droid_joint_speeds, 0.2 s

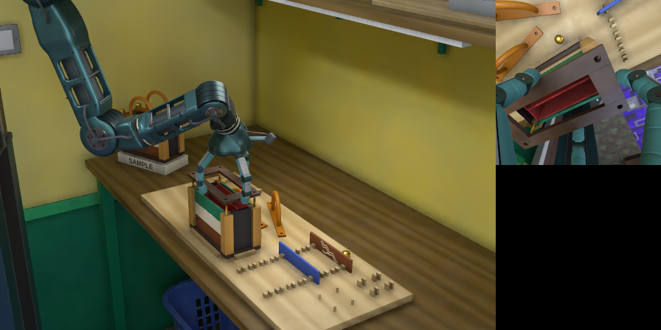R joints 19 11 107 39 -101 119, 448 -57 173, 0 0 -100, -58 -82 0, 106, tips 0 -62 153, 52 30 153, -54 31 152. Torso joints 789. Base. Camera 332 -1420 813, 10 91 -39, 99 -12 -1

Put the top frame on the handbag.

[-0.02, 0.01, 0.00, -0.02, 0.01, 0.01, 0.38, 0.000, 0.000, 0.000, 0.000, 0.000, 0.000, 0.000, 0.000, 0.000, 0.000, 0.000, 0.000, 0.00]
